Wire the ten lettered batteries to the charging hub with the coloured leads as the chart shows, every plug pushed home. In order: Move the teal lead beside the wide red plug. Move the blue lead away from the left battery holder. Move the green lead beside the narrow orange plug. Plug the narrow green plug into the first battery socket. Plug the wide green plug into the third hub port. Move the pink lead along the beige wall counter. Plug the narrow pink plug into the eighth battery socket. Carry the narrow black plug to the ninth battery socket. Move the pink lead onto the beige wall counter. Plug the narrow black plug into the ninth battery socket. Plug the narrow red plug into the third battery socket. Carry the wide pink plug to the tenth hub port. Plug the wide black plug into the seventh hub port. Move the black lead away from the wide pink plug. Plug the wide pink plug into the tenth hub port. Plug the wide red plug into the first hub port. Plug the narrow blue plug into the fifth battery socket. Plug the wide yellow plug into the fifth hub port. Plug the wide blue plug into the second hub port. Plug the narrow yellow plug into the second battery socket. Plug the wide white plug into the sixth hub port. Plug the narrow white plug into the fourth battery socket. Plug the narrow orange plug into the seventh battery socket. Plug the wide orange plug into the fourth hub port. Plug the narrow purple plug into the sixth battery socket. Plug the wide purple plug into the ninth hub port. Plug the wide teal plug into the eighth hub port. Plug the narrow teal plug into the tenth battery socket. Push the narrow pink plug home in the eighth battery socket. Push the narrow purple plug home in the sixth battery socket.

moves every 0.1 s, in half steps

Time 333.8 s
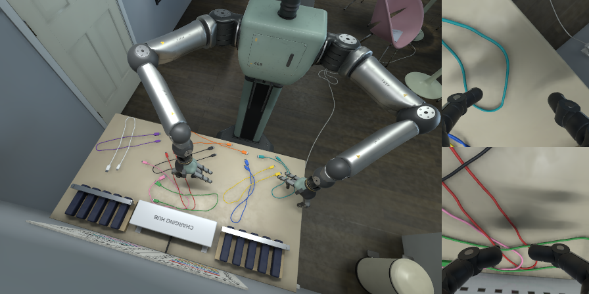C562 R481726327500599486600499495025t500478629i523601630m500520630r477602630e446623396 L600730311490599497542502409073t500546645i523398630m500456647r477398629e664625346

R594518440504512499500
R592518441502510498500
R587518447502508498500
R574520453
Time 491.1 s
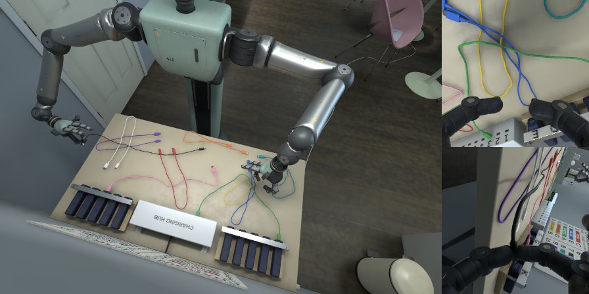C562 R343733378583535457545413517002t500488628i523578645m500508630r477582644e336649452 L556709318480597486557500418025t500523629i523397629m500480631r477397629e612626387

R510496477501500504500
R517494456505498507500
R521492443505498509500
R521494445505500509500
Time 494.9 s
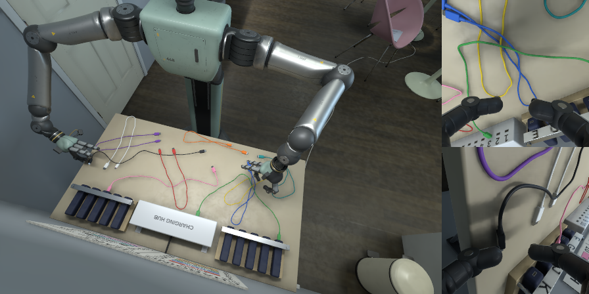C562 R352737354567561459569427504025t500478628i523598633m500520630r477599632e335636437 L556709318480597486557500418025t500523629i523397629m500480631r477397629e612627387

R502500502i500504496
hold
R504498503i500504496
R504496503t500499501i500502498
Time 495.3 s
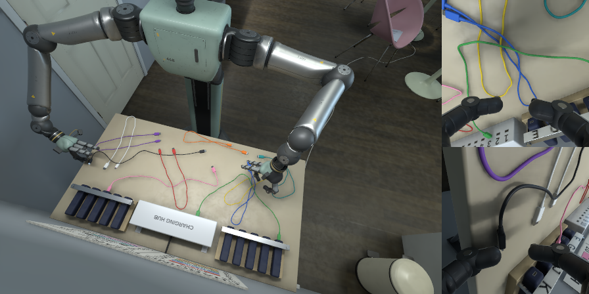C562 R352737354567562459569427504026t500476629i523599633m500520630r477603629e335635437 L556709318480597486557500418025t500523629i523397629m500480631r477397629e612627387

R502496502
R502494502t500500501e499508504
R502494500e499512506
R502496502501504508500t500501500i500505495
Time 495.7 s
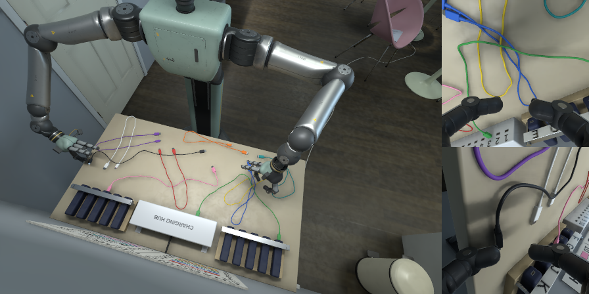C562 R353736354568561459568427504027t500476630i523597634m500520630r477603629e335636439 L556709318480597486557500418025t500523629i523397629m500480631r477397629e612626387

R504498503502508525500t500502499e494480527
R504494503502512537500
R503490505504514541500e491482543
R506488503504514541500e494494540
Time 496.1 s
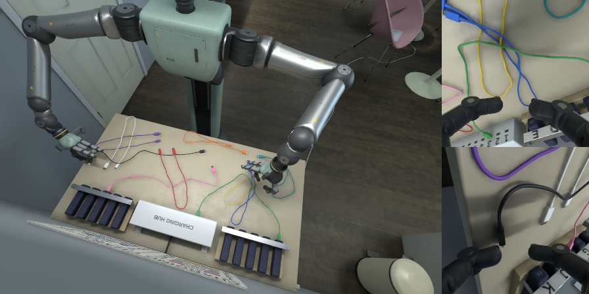C562 R353736354548576456583445496026t500477629i523598633m500520630r477602629e333632447 L556709318480597486557500418025t500523629i523397629m500480631r477397629e612626387

R505490505506512541500e496494524
R504488503506512541500
R502488500504514541500
R502492500503510533500
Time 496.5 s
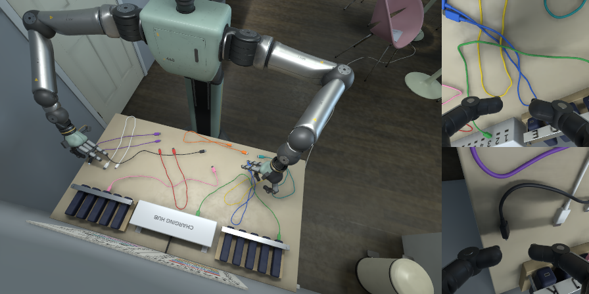C562 R353734355517588456595474486026t500477629i523598633m500521630r477602629e333630451 L556709318480597486557500418025t500523629i523397629m500480631r477397629e612626387

R502496502502504516500
R500498502
hold
hold
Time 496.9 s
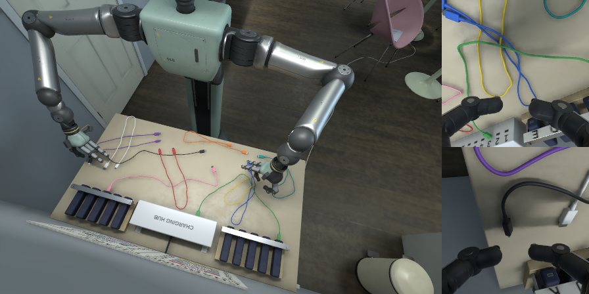C562 R353734355510589456597481484026t500477629i523598633m500521630r477602629e333630450 L556709318480597486557500418025t500523629i523397629m500480631r477397629e612626387

hold
R510506504500486512500t500501500m500499500
R517514505501474522500t500504500m500495500
R517518505500482516500
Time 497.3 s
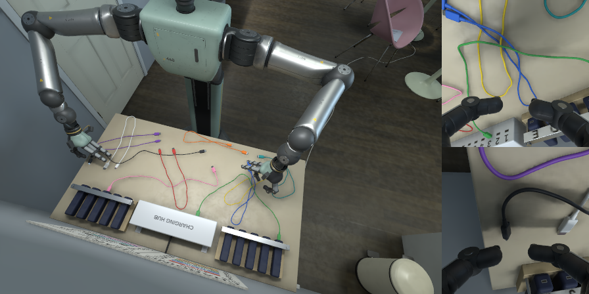C562 R354735355507590457599489493024t500478629i523598633m500520630r477602629e333630448 L556709318480597486557500418025t500523629i523397629m500480631r477397629e612626387

R516520504499494506500t500504500
R510522504t500501500m500500501
R502520502t500503498i500503497m500494497r500499501e501514494
R493514503t500499500i500505496m500499500r500500499e500512500
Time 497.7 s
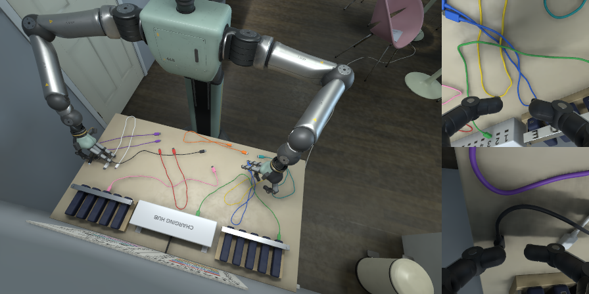C562 R356740355506590457600492496016t500482628i523598633m500516630r477602629e333632446 L556709318480597486557500418025t500523629i523397629m500480631r477397629e612627387

R489508504t500499501m500499500
R487506504t500503500i500503497m500492497r500498502
R487506504t500507498i500498502m500485492r500497503
R488508502t500507498i500494505r500495504
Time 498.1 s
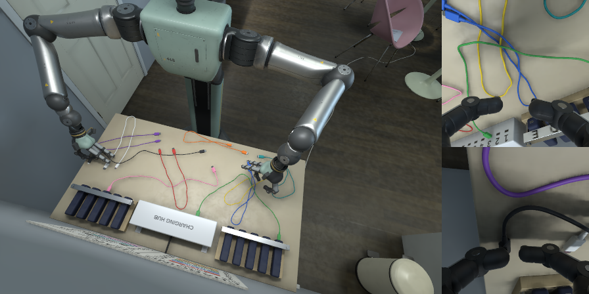C562 R354741356505590457600492496004t500486625i523599633m500508627r477599633e333632447 L557709318480597486557500418025t500523629i523397629m500480631r477397629e612627387

R491508503t500497504i500504496m500507503r500504496
R495506503t500493506i500504496m500512506
R497506504t500491508i500504497r500506495
R498502502t500495504
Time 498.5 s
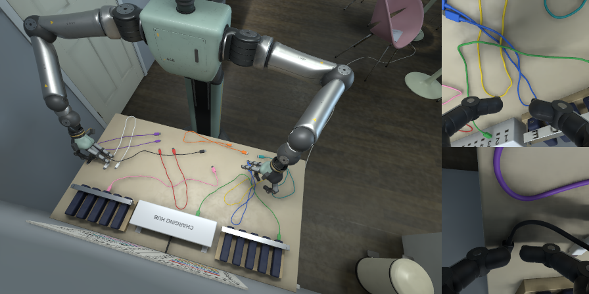C562 R353742356506590457600492496010t500486627i523598633m500513630r477602630e333633447 L556709318480597486557500418025t500523629i523397629m500480631r477397629e612627387

hold
Rt500495503i500504497
hold
hold
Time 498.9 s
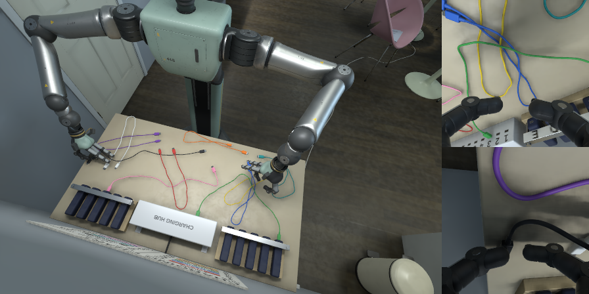C562 R353742356506590457600492496013t500485628i523602630m500515630r477603629e333633447 L557709318480597486557500418025t500523629i523397629m500480631r477397629e612627387

Rt500495504
hold
Rt500494504i500502498
hold
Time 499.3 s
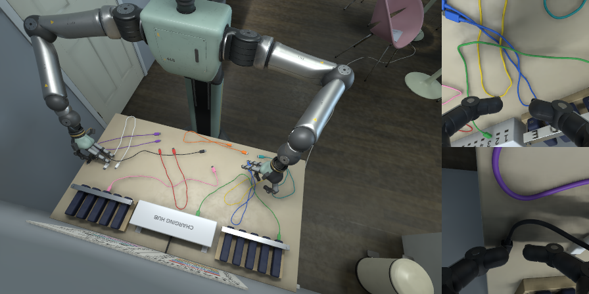C562 R353742356506590457600492496013t500484628i523601631m500515630r477603629e333633447 L557709318480597486557500418025t500523629i523397629m500480631r477397629e612627387

Rt500498502m500499500
R496502501500496500500t500500501i500501499m500498499
R496500501500492500500t500504498i500499501m500492496r500498502
Rt500508496i500496503m500486492r500495505
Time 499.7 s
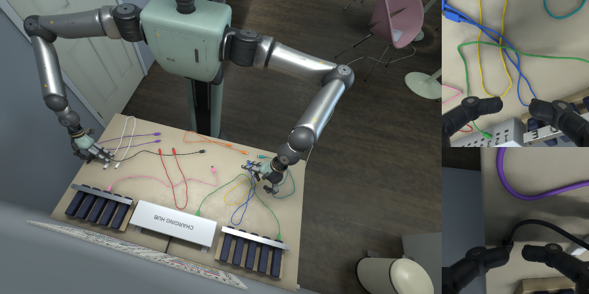C562 R353742356507590458600492499010t500485628i523600631m500513629r477602629e333633447 L556709318480597486557500418025t500523629i523397629m500480631r477397629e612627387

R498498502t500510495i500494505m500484491r500492506
R500498502500506500500t500498502i500503497m500504504r500502498
R498496502500512500500m500509506
R498498502500516500500i500505495r500506495
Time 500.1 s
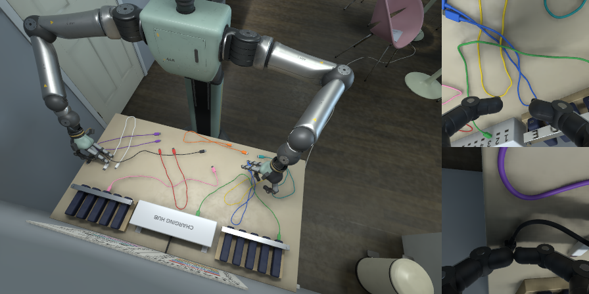C562 R352742356505590457600492495003t500488627i523599632m500508629r477600631e333633447 L556709318480597486557500418025t500523629i523397629m500480631r477397629e612627387

R496498499500522502500
R496500499500528502500
R496502499500530502500
R498504500500520502500
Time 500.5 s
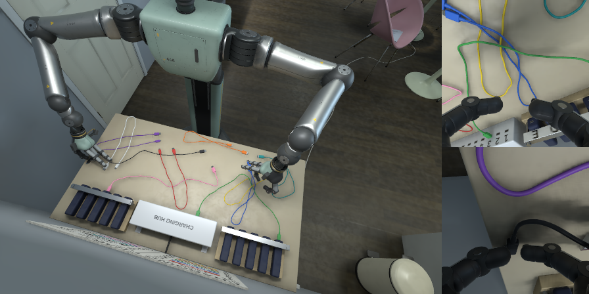C562 R351742355496590457597493476009t500486628i523599633m500513630r477602629e334633446 L556709318480597486557500418025t500523629i523397629m500480631r477397629e612627387

R500506500500508500500
R500506502t500499502
R500508502t500498502
Rt500498503i500505495
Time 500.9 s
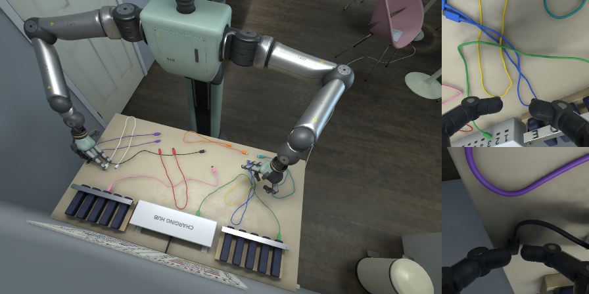C562 R351742355494590457596493472008t500487627i523599633m500513630r477602629e334634445 L556709318480597486557500418025t500523629i523397629m500480631r477397629e612627387

hold
Rt500497504i500504496
hold
Rt500496505
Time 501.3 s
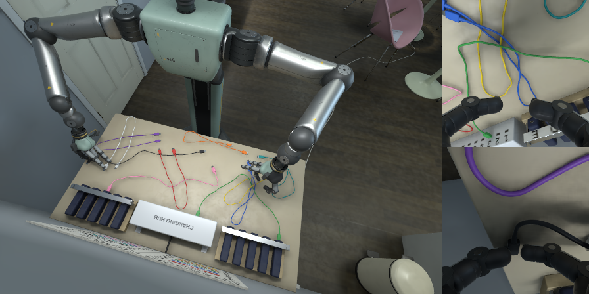C562 R351742355494590457596493472008t500487627i523599632m500513630r477602629e334634445 L557709318480597486557500418025t500523629i523397629m500480631r477397629e612627387

R499504504
R499502506t500496505
R497504506t500496505
R495506505i500504496
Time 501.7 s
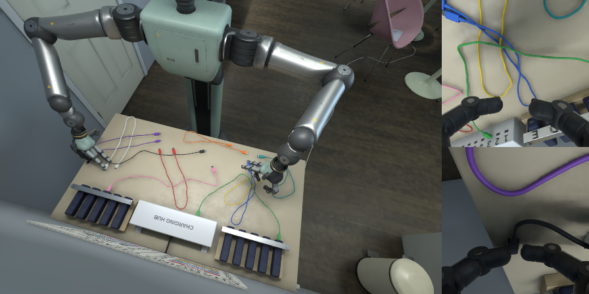C562 R351742355494590457596493472009t500486628i523599633m500513630r477602629e334634445 L557709318480597486557500418025t500523629i523397629m500480631r477397629e612627387

R495508505t500495505
R497510504
hold
Rt500494505
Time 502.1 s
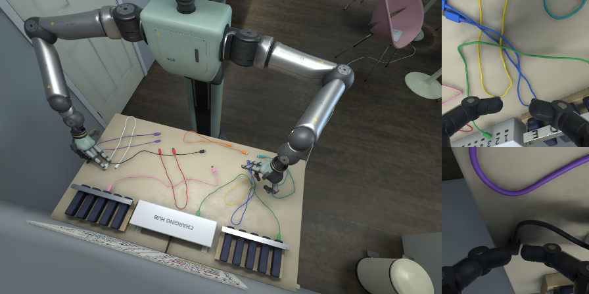C562 R351742355494590457596493472008t500487628i523598633m500513630r477602629e334634446 L557709318480597486557500418025t500523629i523397629m500480631r477397629e612627387

hold
Rt500493505
Rt500491505m500502500
R499504504t500490505
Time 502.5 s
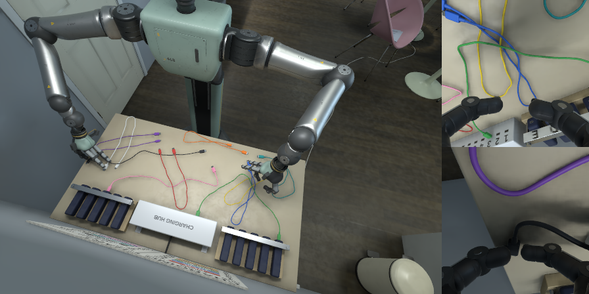C562 R351742355494590457596493472011t500485629i523598633m500514630r477602629e334634446 L557709318480597486557500418025t500523629i523397629m500480631r477397629e612627387

R497500504
Rt500493504
Rt500502498
R501500504t500505496
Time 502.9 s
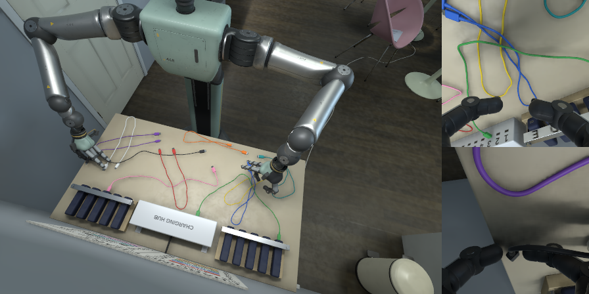C562 R350742355494590458596493473018t500479632i523598633m500515630r477602629e334634446 L556709318480597486557500418025t500523629i523397629m500480631r477397629e612627387

R501502504
R500504502
R500504502t500502499i500505496
R500502502i500505495
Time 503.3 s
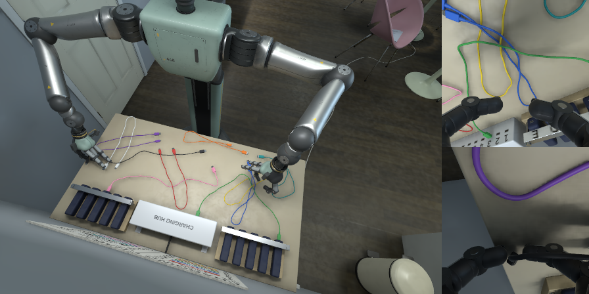C562 R350743356495590458596493473014t500483629i523600632m500515630r477602629e334634446 L556709318480597486557500418025t500523629i523397629m500480631r477397629e612627387

Ri500506495
Ri500506494
Ri500506494
Ri500503497
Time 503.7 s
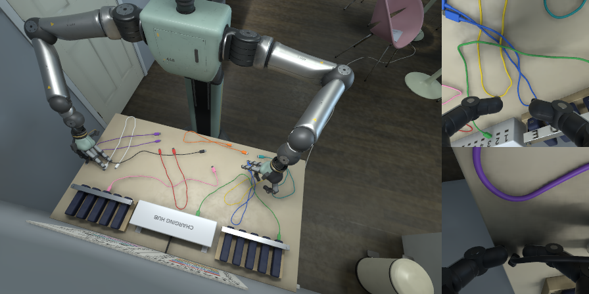C562 R350743356494590458596493473014t500483629i523603629m500515630r477602629e334634446 L556709318480597486557500418025t500523629i523397629m500480631r477397629e612627387

Ri500501499
Rt500498500m500502500
R500490502t500495500m500506500
R502482502
R501472504t500496500
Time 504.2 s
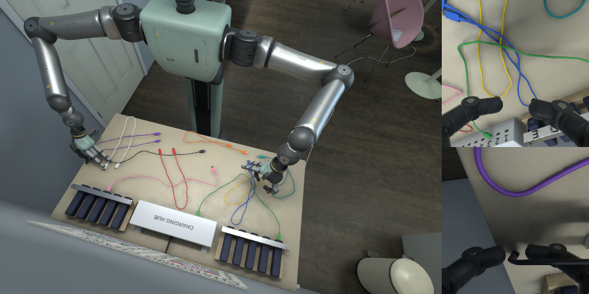C562 R350741356494590458596493473021t500480629i523602630m500519630r477602629e333633447 L556709318480597486557500418025t500523629i523397629m500480631r477397629e612627387

R503466507
R501466506
R501468504
R500480502
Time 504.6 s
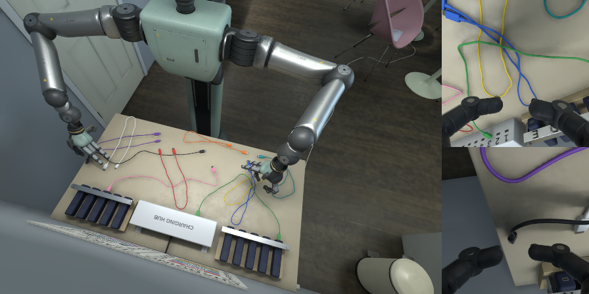C562 R351734357494590457596493473025t500478629i523602630m500521630r477602629e333632450 L556709318480597486557500418025t500523629i523397629m500480631r477397629e612627387

R500492502
hold
hold
hold
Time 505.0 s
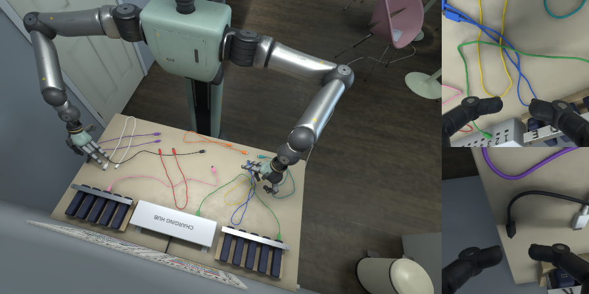C562 R351734357494590458596493473025t500478629i523602630m500521630r477602629e333631450 L556709318480597486557500418025t500523629i523397629m500480631r477397629e612627387

R504508499498482498500t500503500i500501499m500498500
R507518495499466494500t500506500m500495500e501500492
R507520493499474496500
R509520491m500495500
